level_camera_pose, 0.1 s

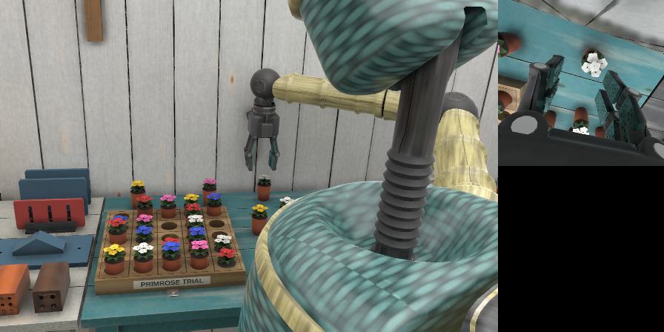R 59 499 1297, 0 100 0, 98 0 19, 56. Base. Camera 1475, 2 37 93, 100 -5 0
R515625574500600500598500519056 B500500500

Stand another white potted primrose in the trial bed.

R518628578500600501598500519056
